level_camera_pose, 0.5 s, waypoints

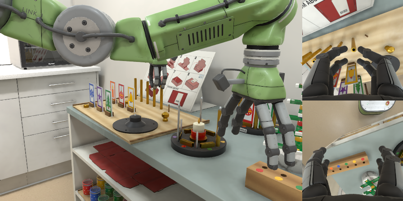R 194 205 472, 0 100 0, -33 0 94, 126, tips 18 -74 147, 18 74 147, -18 74 147, -18 -74 147. L 31 232 1168, -1 100 -1, 28 -1 -96, 24, tips 18 20 146, 18 -20 146, -18 -20 146, -18 20 146. Base. Camera 353, 0 25 97, 100 -1 0
R549551368500600500467500594126t500500500i500500500m500500500r500500500 L508558542499600499528499404024t500500500i500500500m500500500r500500500 B500500500

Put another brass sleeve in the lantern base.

L508559542500600500528500404025t500501500m500501500r500498499
